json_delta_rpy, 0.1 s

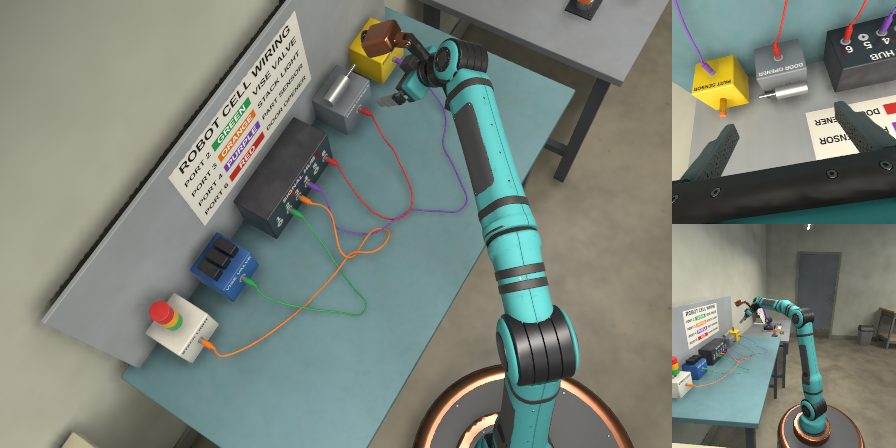R 651 -561 1080, 66 -3 -75, 5 100 0, 110. Camera 236 185 2381, 26 -28 -92, -87 -48 -10

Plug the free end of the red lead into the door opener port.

{"done": true}
